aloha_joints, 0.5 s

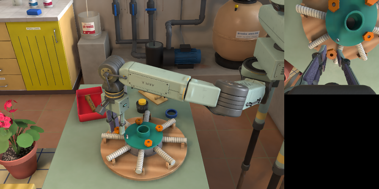R joints -62 113 88 79 68 96 -74, 763 189 123, 0 0 -100, -82 57 0, 27. Torso joints 609. Base. Camera 626 929 775, 5 -83 -56, -100 -4 -2
[-1.076, 1.973, 1.540, 1.382, 1.181, 1.671, -1.292, 0.22, 0.609, 0.000, 0.000, 0.000]

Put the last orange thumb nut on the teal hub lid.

[-1.125, 1.978, 1.506, 1.463, 1.168, 1.673, -2.399, 0.18, 0.608, 0.000, 0.000, 0.000]
